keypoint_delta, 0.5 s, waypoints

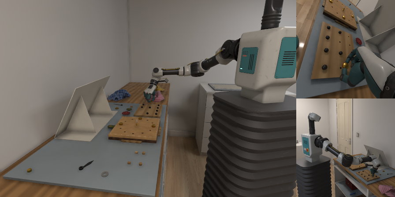R 21 384 1208, 0 100 0, -57 0 -82, 8, tips 18 30 107, 18 62 108, 6 44 64, -10 41 57, -22 41 52. Base. Camera 434, 0 28 96, 100 0 0

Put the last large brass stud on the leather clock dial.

R480458397495500494505500507t500505498i501493497m500500500r500501499l500501499
